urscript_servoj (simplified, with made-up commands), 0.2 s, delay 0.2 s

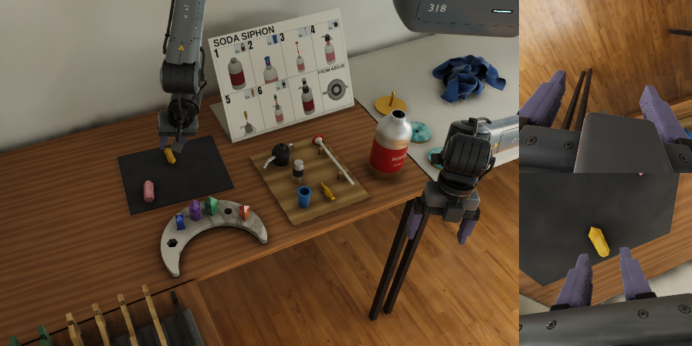R joints 20 96 -72 97 -52 -19 -104, 157 -685 865, -22 -34 -92, 35 -90 25, 35. L joints 23 -4 -51 93 37 -109 15, 448 -44 940, 12 -3 -99, -1 -100 3, 94. Torso joints 502. Base. Camera 1109 -351 1781, -69 -7 -72, -10 99 0
right: servoj([0.3527, 1.6792, -1.2595, 1.6880, -0.9079, -0.3268, -1.8238])
right: rq_move(159)
left: servoj([0.3995, -0.0631, -0.8828, 1.6318, 0.6400, -1.9011, 0.2559])
left: rq_move(0)
set_torso([0.502])
set_base([0.000, 0.000, 0.0000])

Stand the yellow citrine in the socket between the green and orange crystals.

right: servoj([0.3911, 1.4967, -1.1785, 1.3916, -1.2157, -0.2481, -2.1455])
